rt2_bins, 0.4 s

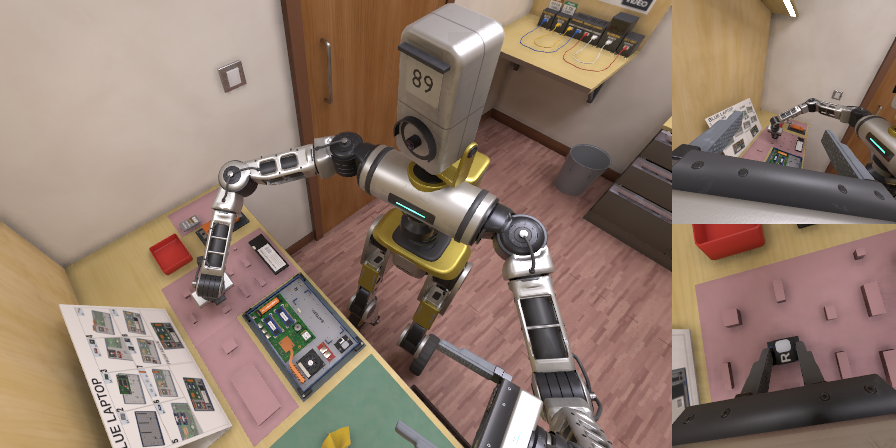R 466 -433 28, -9 -43 -90, -98 21 0, 34. L 453 205 530, 5 -100 -7, -100 -4 -3, 110. Base. Camera 596 182 1020, -46 -38 -80, -61 79 -3

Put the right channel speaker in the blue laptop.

0 128 128 128 128 128 128 205 128 128 128 128 128 128 0 128 128 128
